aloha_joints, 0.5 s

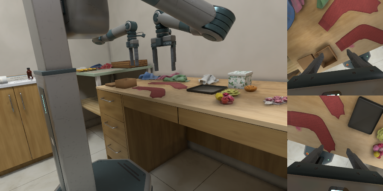R joints 48 39 -66 137 63 -109 75, 394 -168 879, 0 0 -100, 19 -98 0, 99. L joints 63 45 -76 127 72 -97 61, 461 201 902, 0 0 -100, -31 -95 0, 99. Torso joints 757. Base. Camera -282 -832 962, 60 77 -23, 77 -63 -9
[1.095, 0.794, -1.318, 2.225, 1.252, -1.694, 1.057, 0.77, 0.834, 0.688, -1.156, 2.385, 1.104, -1.895, 1.314, 0.77, 0.757, 0.000, 0.000, 0.000]

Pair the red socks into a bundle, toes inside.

[1.104, 0.706, -1.389, 2.208, 1.206, -1.675, 0.778, 0.66, 0.935, 0.674, -1.345, 2.376, 1.086, -1.782, 1.195, 0.66, 0.757, 0.000, 0.000, 0.000]
